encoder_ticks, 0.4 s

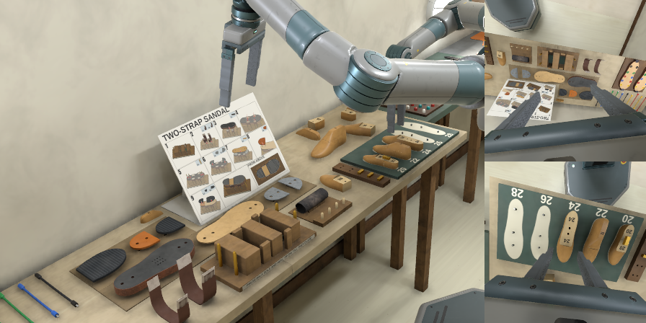R joints 73 63 -95 129 -110 79 -98, 434 -312 69, 0 0 -100, 23 97 0, 62. L joints 115 60 -84 82 -85 108 -157, 623 500 490, 20 0 -98, 0 100 0, 128. Torso joints 749. Base. Camera -21 1701 1001, 42 -78 -46, -89 -44 -8
2873,2766,966,3521,799,2950,933,62,3360,2731,1087,2979,1076,3276,260,128,749,0,0,2048

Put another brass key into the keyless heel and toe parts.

2898,2641,950,3507,805,2975,760,34,3360,2731,1087,2977,1076,3277,259,128,748,0,0,2048
